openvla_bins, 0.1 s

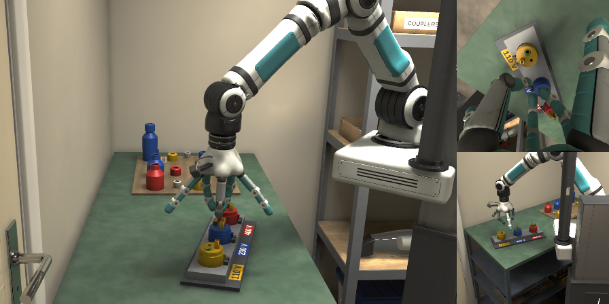R -23 128 1137, -6 95 32, -7 -32 95, 20, tips 0 -18 146, 110 -36 132, 10 14 146, -10 15 146, -111 -36 131. Base. Camera 581, 4 -96 -27

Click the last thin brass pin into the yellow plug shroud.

127 120 148 128 134 129 34 128 128 128 128 128 128 128 128 128 128 128 128 128 128 128 128 128 128
